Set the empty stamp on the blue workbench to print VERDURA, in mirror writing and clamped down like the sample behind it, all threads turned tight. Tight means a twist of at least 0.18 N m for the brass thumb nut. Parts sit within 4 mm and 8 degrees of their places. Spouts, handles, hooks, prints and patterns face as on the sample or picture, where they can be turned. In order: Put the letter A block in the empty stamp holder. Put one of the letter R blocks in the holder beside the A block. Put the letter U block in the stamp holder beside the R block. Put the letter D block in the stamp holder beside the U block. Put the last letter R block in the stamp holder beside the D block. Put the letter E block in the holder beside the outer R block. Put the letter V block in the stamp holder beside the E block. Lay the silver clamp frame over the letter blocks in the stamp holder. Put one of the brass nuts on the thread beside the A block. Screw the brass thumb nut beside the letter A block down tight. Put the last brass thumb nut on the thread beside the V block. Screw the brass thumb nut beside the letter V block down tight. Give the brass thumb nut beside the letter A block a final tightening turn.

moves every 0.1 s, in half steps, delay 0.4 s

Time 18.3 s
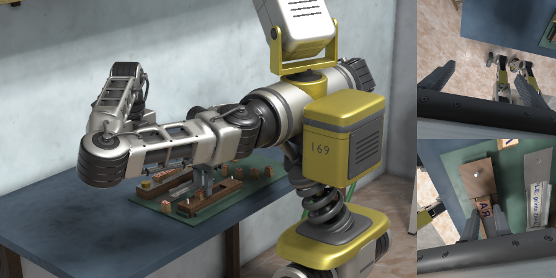C521 R492712688500600500426500567032e556661721 L456658609500600500568500574110e451620539

R503466512500502500500
R514464546500518500500
R528474582500534500500
R536486603500544500500
R538494606500550500500
R538500608500554500500
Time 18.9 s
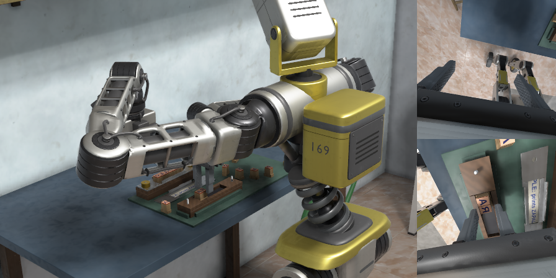C521 R493708689500600500427500568032e556660722 L456658609500600500568500574110e451620539

R537502610500556500500
R537500610500558500500
R538500608500558500500
R538500608501556498500
R538502608503552499500
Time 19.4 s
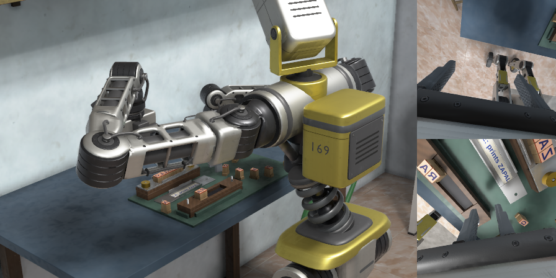C521 R502705716500600500461500592032e572656730 L456658609500600500568500574110e451620539

R536504607502548501500
R534508598500542500500
R524516571500530500500
R513522539502516501500
R504516515502506501500
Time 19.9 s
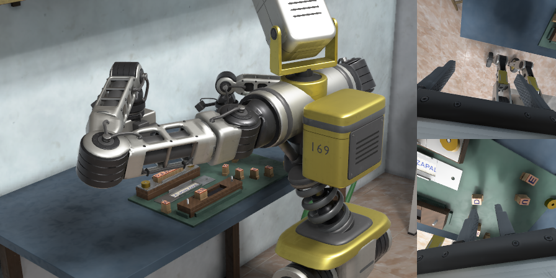C521 R512705746500600500514500599032e583652733 L456658609500600500568500574110e451620539

hold
hold
hold
R500500500
R500502500
